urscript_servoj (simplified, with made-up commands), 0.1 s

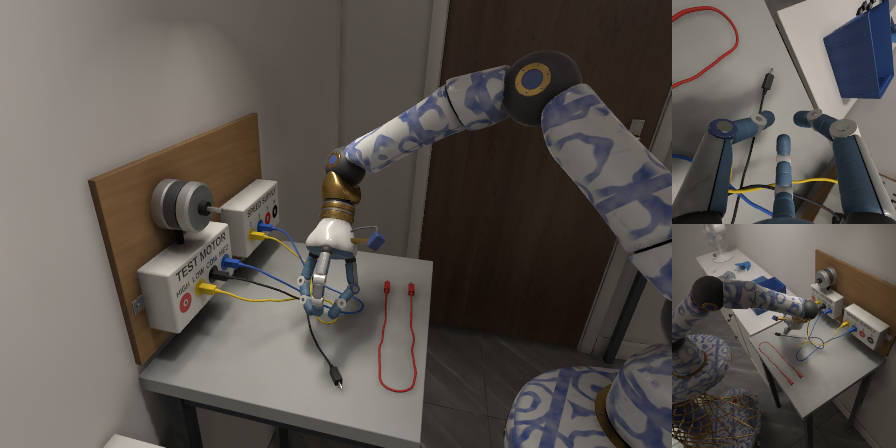R joints 25 47 28 84 17 71 -63, 534 85 91, -24 60 -77, 64 69 34, 26, tips 0 -21 147, 18 11 146, -18 10 147. Torso joints 523. Camera 206 516 505, 52 -74 -43, -81 -58 2
servoj([0.4393, 0.8184, 0.4950, 1.4641, 0.2942, 1.2397, -1.0992])
rq_move(208)
set_thumb([0.000, -0.021, 0.147])
set_index([0.018, 0.011, 0.146])
set_middle([-0.018, 0.010, 0.147])
set_torso([0.523])

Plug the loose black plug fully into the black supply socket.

servoj([0.4111, 0.9131, 0.5107, 1.3584, 0.2244, 1.3737, -1.2012])
